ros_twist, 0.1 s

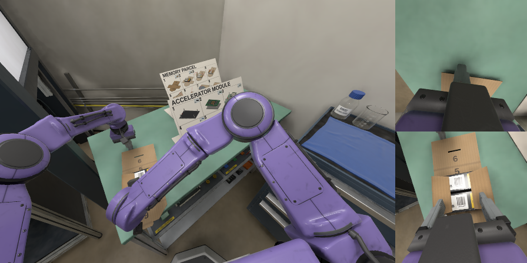R 405 133 909, 64 10 -76, 16 -99 0, 84. L 646 206 876, 0 0 -100, 14 -99 0, 0. Camera 129 -20 1427, 69 -17 -70, -24 -97 0

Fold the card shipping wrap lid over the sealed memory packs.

right_twist: {linear: {x: 0.000, y: 0.000, z: 0.000}, angular: {x: 0.00, y: 0.00, z: 0.00}}
right_gripper: {position: 0.084}
left_twist: {linear: {x: -0.013, y: -0.002, z: 0.084}, angular: {x: -0.01, y: 0.12, z: 0.01}}
left_gripper: {position: 0.000}
